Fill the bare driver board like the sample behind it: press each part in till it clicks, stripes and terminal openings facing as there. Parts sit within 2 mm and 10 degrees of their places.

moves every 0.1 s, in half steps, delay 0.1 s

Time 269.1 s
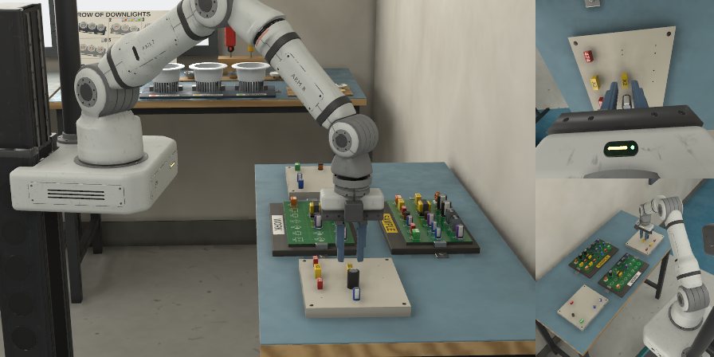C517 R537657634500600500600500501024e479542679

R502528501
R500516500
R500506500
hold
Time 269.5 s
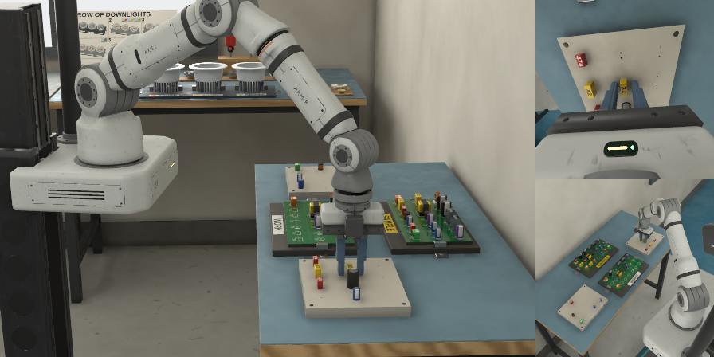C517 R537662634500600500600500501024e480545679

R500500500500500500476
hold
hold
hold
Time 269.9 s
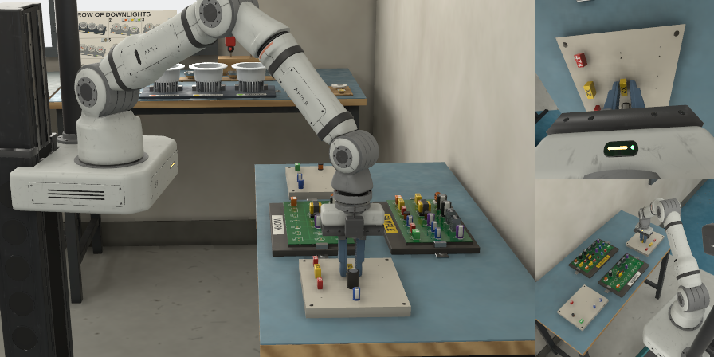C517 R537662634500600500600500501011e480545678

hold
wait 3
R500486500
R499468502
R499450504
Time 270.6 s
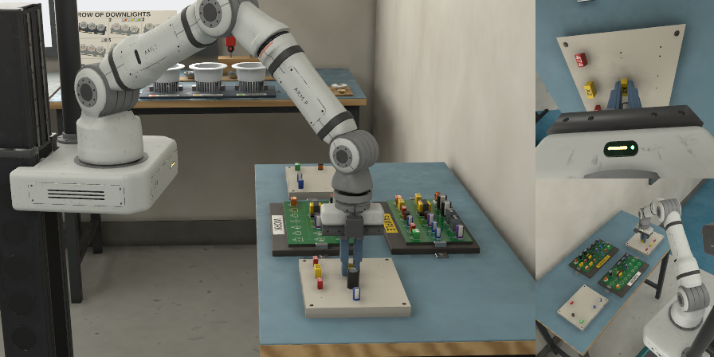C517 R537661634499600500600501501010e480545679

R499440509
R498442523
R494454542
R490472567
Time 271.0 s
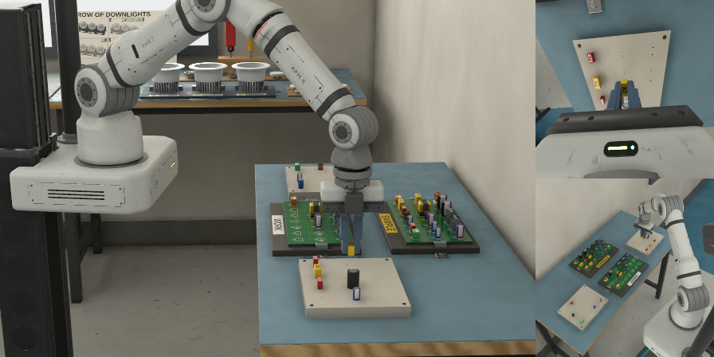C517 R537650636500600500600500501010e477537682

R489488586
R490498599
R489500603
R488500605
